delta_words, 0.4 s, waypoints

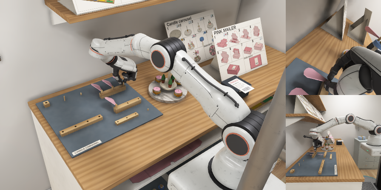R -71 837 1223, -2 100 9, 84 -3 54, 0, tips 30 56 175, 31 80 176, 9 62 106, -14 57 93, -31 55 85. Base. Camera 898, 2 60 80, 100 -4 0

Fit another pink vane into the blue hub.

R up 7 away 1 tipaway 0t501507498i500495498m500500500r500500500l500500500 B501500500
